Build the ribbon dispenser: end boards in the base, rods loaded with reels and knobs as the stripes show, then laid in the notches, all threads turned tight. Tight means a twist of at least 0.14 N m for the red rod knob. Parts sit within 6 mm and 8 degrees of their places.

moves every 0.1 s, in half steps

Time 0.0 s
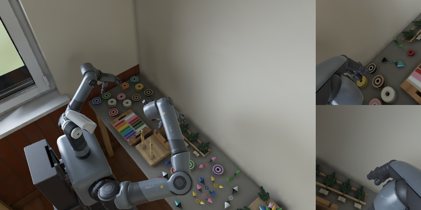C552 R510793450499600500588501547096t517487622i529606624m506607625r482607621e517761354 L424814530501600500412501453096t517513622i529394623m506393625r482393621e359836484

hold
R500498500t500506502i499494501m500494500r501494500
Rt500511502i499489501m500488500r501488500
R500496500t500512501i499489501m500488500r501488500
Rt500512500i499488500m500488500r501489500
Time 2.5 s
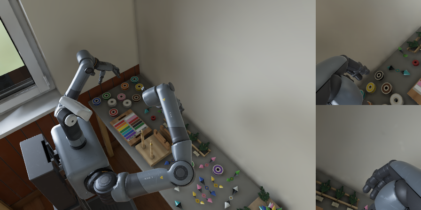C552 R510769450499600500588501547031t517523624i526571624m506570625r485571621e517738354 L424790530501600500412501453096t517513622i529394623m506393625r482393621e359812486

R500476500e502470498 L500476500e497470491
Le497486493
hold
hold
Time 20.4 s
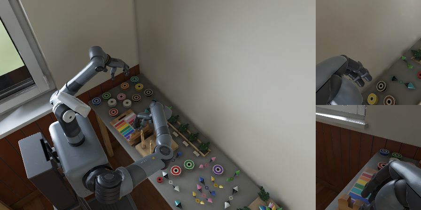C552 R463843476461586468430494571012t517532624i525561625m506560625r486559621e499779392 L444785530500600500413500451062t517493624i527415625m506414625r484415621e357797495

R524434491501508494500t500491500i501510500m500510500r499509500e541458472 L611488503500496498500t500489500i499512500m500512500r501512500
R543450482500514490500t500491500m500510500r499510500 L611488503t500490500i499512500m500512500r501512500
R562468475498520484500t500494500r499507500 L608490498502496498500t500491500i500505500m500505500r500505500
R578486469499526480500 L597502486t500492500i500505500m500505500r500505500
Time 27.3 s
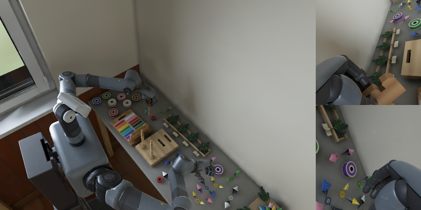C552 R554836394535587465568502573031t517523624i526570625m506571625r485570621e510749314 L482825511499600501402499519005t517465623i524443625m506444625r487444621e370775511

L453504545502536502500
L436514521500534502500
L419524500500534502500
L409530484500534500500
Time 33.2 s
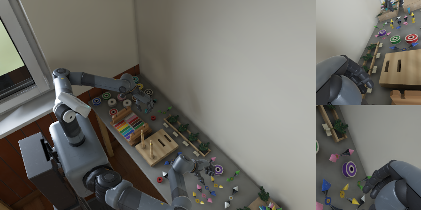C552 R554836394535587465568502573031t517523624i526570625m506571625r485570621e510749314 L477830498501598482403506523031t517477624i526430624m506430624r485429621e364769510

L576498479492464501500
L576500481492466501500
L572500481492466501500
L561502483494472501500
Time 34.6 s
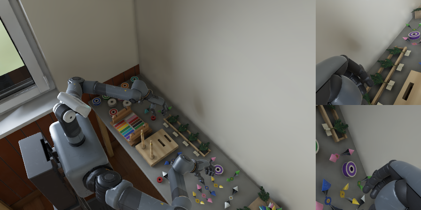C552 R554836394535587465568502573031t517523624i526570625m506571625r485570621e510749314 L498830492506597475401504490036t517482625i526423627m506436620r486432620e380785510

Lt500530497i503473497m500520463r502527460
Lt501522496i502481496m500509470r501516456
Lm500502482r500505474
Lm500501491r500500487
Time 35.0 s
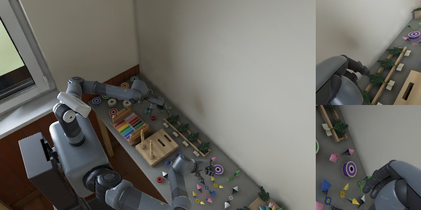C552 R554836394535587465568502573031t517523624i526570625m506571625r485570621e510749314 L498830492506597475401504490069t517511622i529395624m506456580r487460572e380785510

Lm500500495r500500495
Lm500500498
Lr500500498
Lr500500499
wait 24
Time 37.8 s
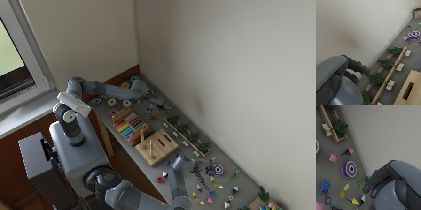C552 R554836394535587465568502573031t517523624i526570625m506571625r485570621e510749314 L498830492506597475401504490071t517513621i529394623m506456575r487460567e380785510

L476500511498500500500t500488502i499510501
L450500523498502502500i499515501
L426500533496504501500t500489502i499510501
R498498500 L411500539496504501500t500493500i500506500
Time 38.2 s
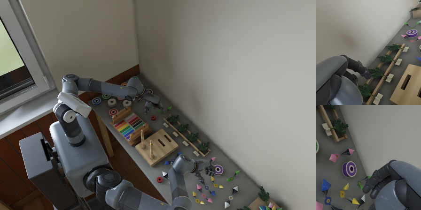C552 R554836394535587465568502573031t517523624i526570625m506571625r485570621e510749314 L491830496506596474400504491055t517503623i528407625m506456575r487460567e371779511

L403502542496504501500t500489501i499509501m500500499r500500499
L403504542496506501500t500498500i500502500m500500499r500501500
L405506540496506501500m500501500r500500501
L405510540496504501500m500500501r500500501e442466469
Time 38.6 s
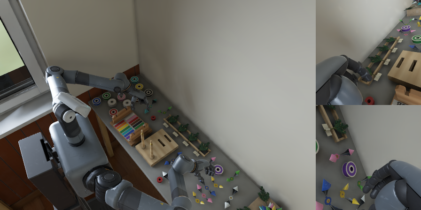C552 R554836394535587465568502573031t517523624i526570625m506571625r485570621e510749314 L467831506504596471400503495046t517496624i527411625m506456574r487460567e356761507

L405512540495504503500e437508460
L402514544495506503500e442530457
L400516543496506501500e448532456
L400516543496504501500e454526457
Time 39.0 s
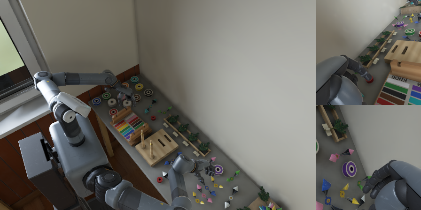C552 R554836394535587465569502573031t517523624i526570625m506571625r485570621e510749314 L446834515503595468400502499048t517498624i528410625m506456575r487460567e342765498

L400518543495504503500
L405522542495506503500
L420536536495504503500
L439552527495502503500
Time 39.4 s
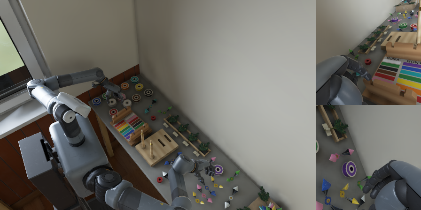C552 R554836394535587465568502573031t517523624i526570625m506571625r485570621e510749314 L426839524501594465400501501048t517498624i528410625m506456575r487460567e336770490

L465570517498502502500
L483584507e517534507
L494578501e517530507
L500564500e516530504
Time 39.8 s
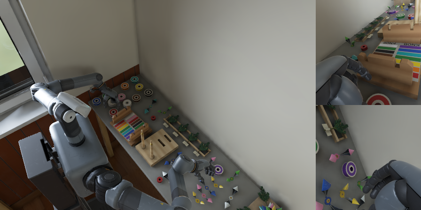C552 R554836394535587465568502573031t517523624i526570625m506571625r485570621e510749314 L421855527500593464400501502048t517498624i528410625m506456575r487460567e338777491

L500538500e510520502
hold
hold
hold
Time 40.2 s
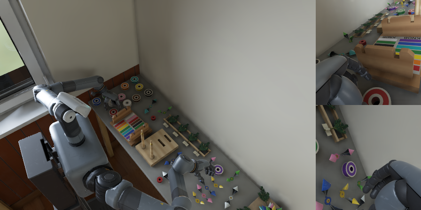C552 R554836394535587465569502573031t517523624i526570625m506571625r485570621e510749314 L421860527500593464400500502048t517498624i528410625m506456575r487460567e339779491

hold
L500508500
L500518500t500498500i500503500
L500524500t500496500i500505500
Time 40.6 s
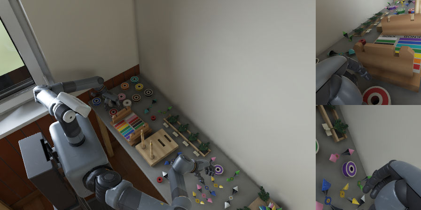C552 R554836394535587465568502573031t517523624i526570625m506571625r485570621e510749314 L421862527500593464400501502047t517497624i527411625m506456575r487460567e340781491

L500524500i500506500
L500522500t500496500i500505500
L500520500t500496500i500505500
L498512498i500505500
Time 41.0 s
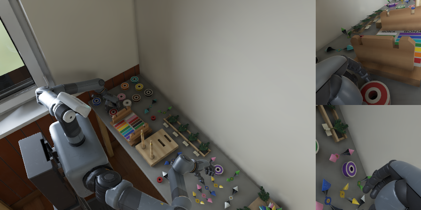C552 R554836394535587465568502573031t517523624i526570625m506571625r485570621e510749314 L421867527500593464400500502039t517493624i527417625m506456575r487460567e342784491

Lt500497500i500505500
L500500500i500505500
Lm500500499r500500499
Lt500489500i499511499m500500497r500500497
Lt501481499i499517497
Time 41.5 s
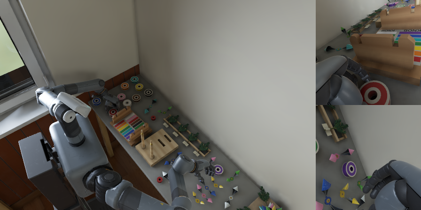C552 R554836394535587465568502573031t517523624i526570625m506571625r485570621e510749314 L421868527500594465400500502037t517492624i526421625m506456575r487460567e342784491

L500496500t501480498i499518497m500500497r500500497
L500472500t501478497i498519496m500500497r500500497
L500444500m500500497r500500497
L500422498t503480498m500500497r500500497e480454501
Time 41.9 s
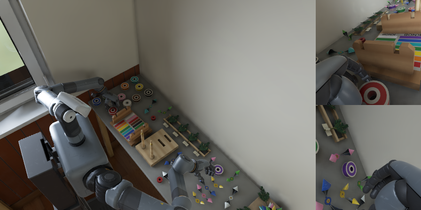C552 R554836394535587464568502573031t517523624i526570625m506571625r485570621e510749314 L421861527500594465400500502034t515490624i526422625m506456570r487460562e340781491

L505408495500502500500t504480498i498520496m500500497r500500497e481448503
L519410485498508500500e491456507
L534418475498514500500m500500497r500499497
L554434464500520500500
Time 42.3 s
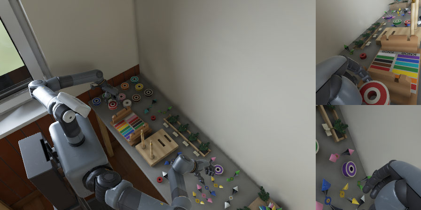C552 R554836394535587465568502573031t517523624i526570625m506571625r485570621e510749314 L425842523498594465400501508034t515490624i526422625m506456567r487460559e337771492

L570446452500526500500t504480498m500500497
L577450445498530500500r500499499e546480545
L581452444498532500500
L581454444500532500500
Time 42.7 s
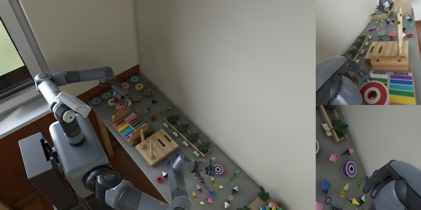C552 R554836394535587465568502573031t517523624i526570625m506571625r485570621e510749314 L439832513491593466404500527034t516490624i526422625m506456564r487458557e346766501

L579454443500530500500
L579452443500530500500
L580452441498532498500
L578452441498532498500
